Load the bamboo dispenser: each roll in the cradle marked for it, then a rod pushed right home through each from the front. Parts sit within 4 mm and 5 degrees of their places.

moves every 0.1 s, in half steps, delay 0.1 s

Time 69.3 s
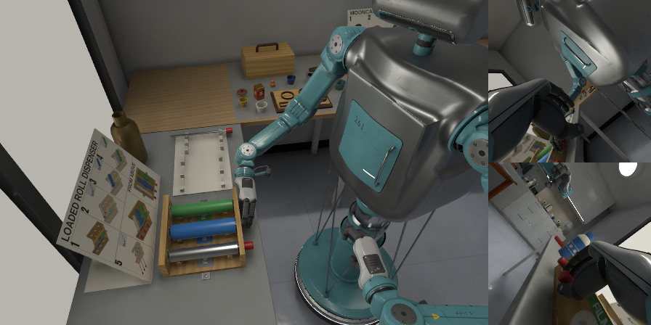C545 R497706392486580442510443418026t515526624i521566626m504567625e550670488 L563672349489578561509562422038t515479625i521427625m504427625e637643300

Rm500506500
R501496502i500501500
R512484511m499503501
R521470527t500502501m499499501
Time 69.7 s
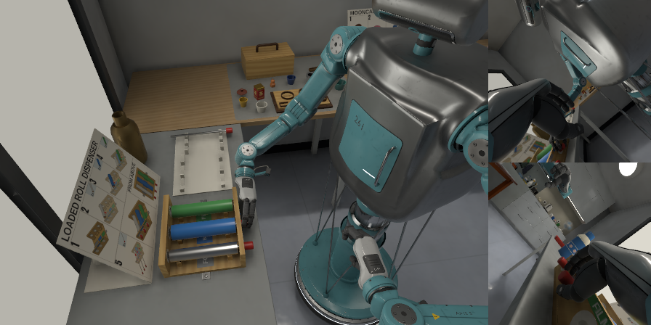C545 R498705393486580442510443418033t515524624i521571625m504573625e550669489 L563672349489578561509562422038t515479625i521427625m504427625e637643300

R529454549503500500500t500504500i500497500m500496500
R529450569504498499500i500496500m500495500
R513462587510498497500t500504500m500494500
R492478599516496495500i500496500m500495500
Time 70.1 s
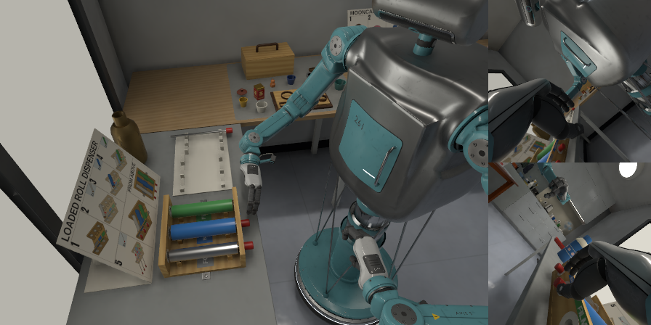C545 R503696404486582444510445417027t515527624i521568625m504569625e553665505 L563672349489578561509562422038t515479625i521427625m504427625e637643300

R480486603521496494500t500501500i499500500m500499500
R475490604521496494500t500506498i499496499m500498499
R474492605519496495500t500501500i500501500m500499500
R470494603519496495500t500505499i500497500m500497500e483448552
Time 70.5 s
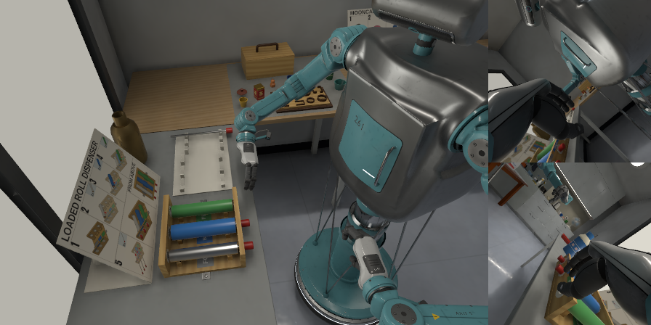C545 R499693426490589456510457410020t515531624i521565625m504566625e550655518 L563672349489578561509562422038t515479625i521427625m504427625e637643300

R466496599522498495500t501509498i500494499m500496499
R464498593523498497500t500498501i500500501m500499500
R465498587529498498500i500501501
R462500584534500498500
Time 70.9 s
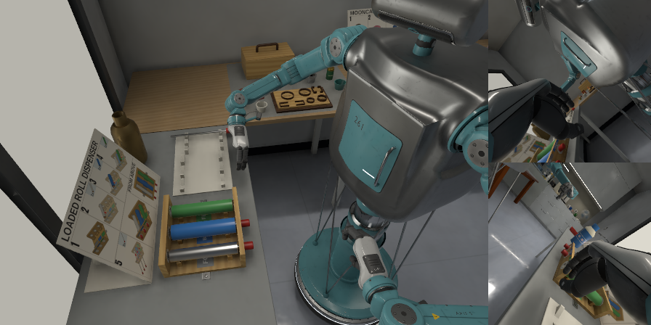C545 R492693447493595471511471405013t516534623i521562625m504563625e546645525 L563672349489578561509562422038t515479625i521427625m504427625e637643300

R455502585537500499500
R452504587537500499500t500499500
R450504591537500499500
R450504591537500499500
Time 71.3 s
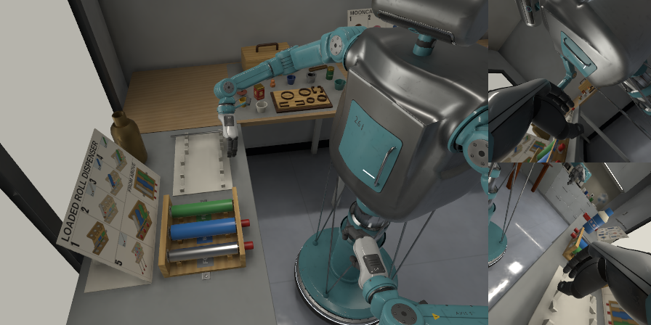C545 R482693466494600496511497401020t515530625i521564626m504564625e539638527 L563672349489578561509562422038t515479625i521427625m504427625e637643300

R448504592538502500500
R449506590538502500500
R449506590537500499500
R450506588537500499500
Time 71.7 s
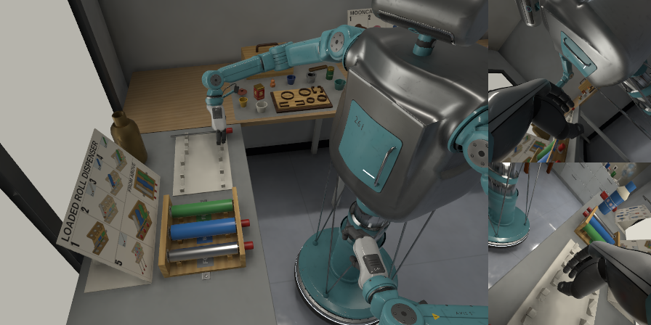C545 R472694486495597523510523403020t515529625i521564626m504564625e532634523 L563672349489578561509562422038t515479625i521427625m504427625e637643300

R457510578533500499500
R466514563528500500500
R478522543518500501500
R488528530
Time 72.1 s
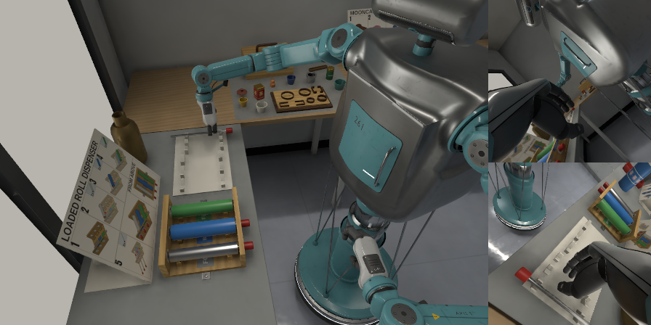C545 R463696502495590543510543410020t515529625i521564626m504564625e527634519 L563672349489578561509562422038t515479625i521427625m504427625e637643300

R494520515
R499508506
hold
hold
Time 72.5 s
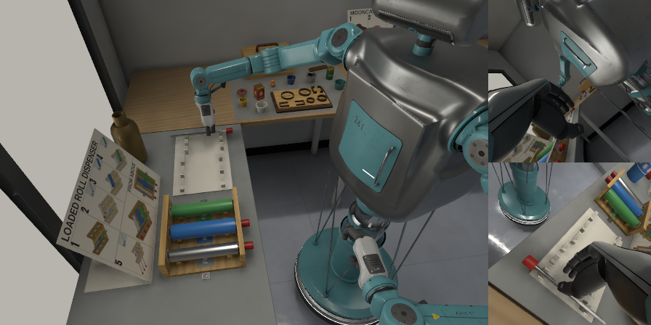C545 R462700505495590544510545411020t515529625i521564626m504564625e527634518 L563672349489578561509562422038t515479625i521427625m504427625e637643300

hold
R497516505
R496532511
R498540514497500500500
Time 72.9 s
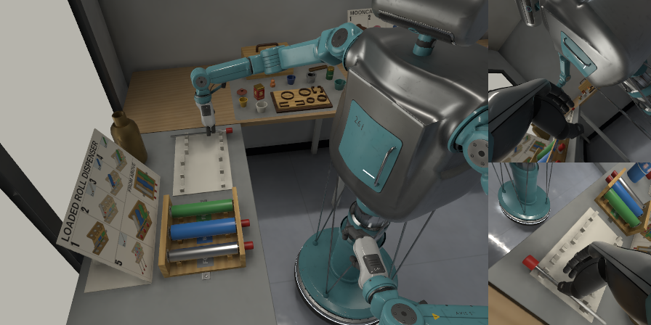C545 R462702506495590544510545411020t515529625i521564626m504564625e526635517 L563672349489578561509562422038t515479625i521427625m504427625e637643300

R498538514t500504500i500496500m500497500
R498532514t500506500i500494500m500495500
R499522511i500494500
R499512506t500505500i500493500m500495500
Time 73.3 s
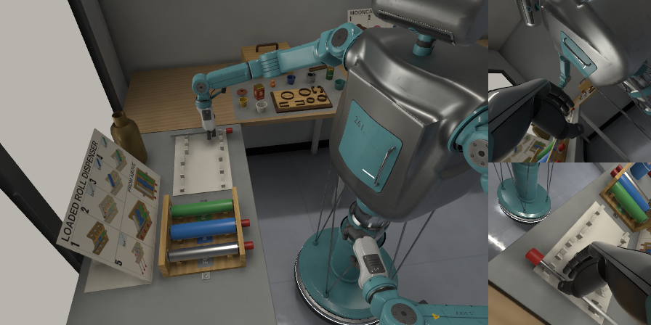C545 R462709509495590543510543410012t515533625i521560626m504561625e525637514 L563672349489578561509562422038t515479625i521427625m504427625e637643300

R500504503t500505500i500494500m500495500
Rt500501500i500493500m500495500
Rt500502499i500496499m500499500
Rt500507498i500494498m500499499
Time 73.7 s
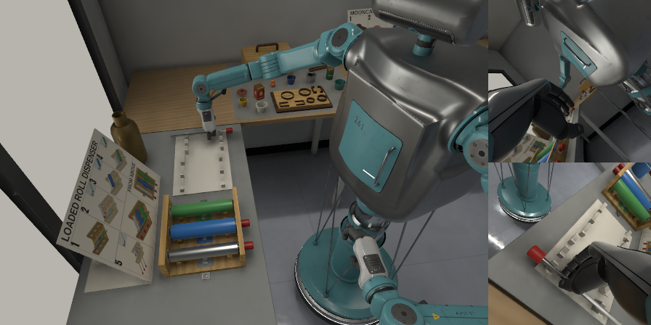C545 R462710509495590543510543411007t515535625i521556627m504557626e525638514 L563672349489578561509562422038t515479625i521427625m504427625e637643300

Rt501512496i499492496m500498498
Rt501516495i499492496m500497498
hold
Ri500490496m501496499
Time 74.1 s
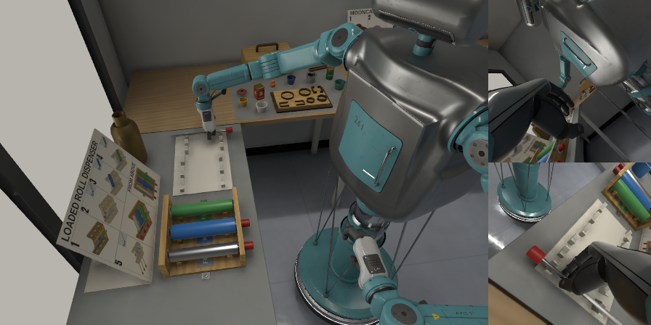C545 R462710510495590543510544411005t515536624i521555626m504556625e525638514 L563672349489578561509562422038t515479625i521427625m504427625e637643300

Rm501495499
hold
R502490499
R504472499
